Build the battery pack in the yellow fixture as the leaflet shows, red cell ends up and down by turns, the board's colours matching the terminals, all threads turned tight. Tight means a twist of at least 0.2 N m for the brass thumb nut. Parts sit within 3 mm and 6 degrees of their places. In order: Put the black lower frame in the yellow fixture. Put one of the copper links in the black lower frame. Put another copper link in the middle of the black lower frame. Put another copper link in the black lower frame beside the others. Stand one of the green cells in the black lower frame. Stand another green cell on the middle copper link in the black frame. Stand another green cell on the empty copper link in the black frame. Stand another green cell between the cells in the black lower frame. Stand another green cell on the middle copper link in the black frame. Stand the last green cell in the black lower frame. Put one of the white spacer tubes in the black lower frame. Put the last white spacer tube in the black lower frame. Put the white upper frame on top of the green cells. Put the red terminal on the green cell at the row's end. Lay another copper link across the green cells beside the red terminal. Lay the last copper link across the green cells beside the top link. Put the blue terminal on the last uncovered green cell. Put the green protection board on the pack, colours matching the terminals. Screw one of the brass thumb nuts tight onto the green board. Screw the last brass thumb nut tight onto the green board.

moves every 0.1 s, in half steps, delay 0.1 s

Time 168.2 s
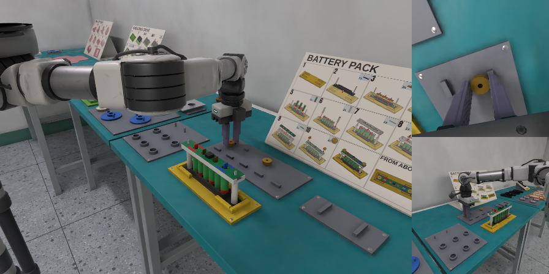C527 R516600435500600500586500551025e478529354

R484444483500484500500
R472444472499466502500
R467456465499448502500
R467472465500438500500
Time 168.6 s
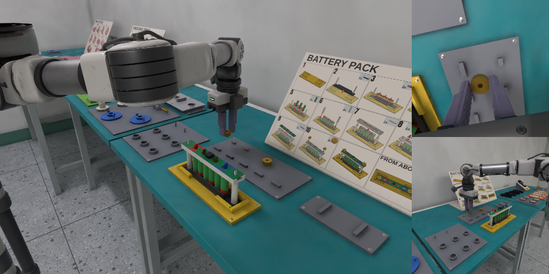C527 R512588431500600500576500565025e475523350

R468482466500434500500
R469482468499432502500
R472484472499432502500
R474484473500434500500
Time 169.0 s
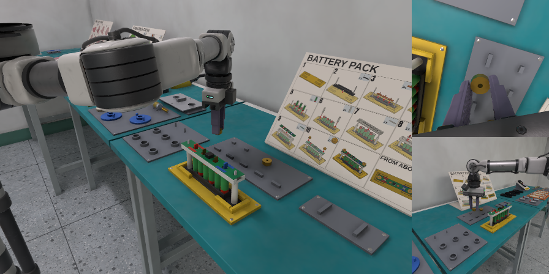C527 R505583424500600500535500594025e470522342

R473486470500434500500
R472484472500432500500
R474484473497432501500
R474484471497432501500
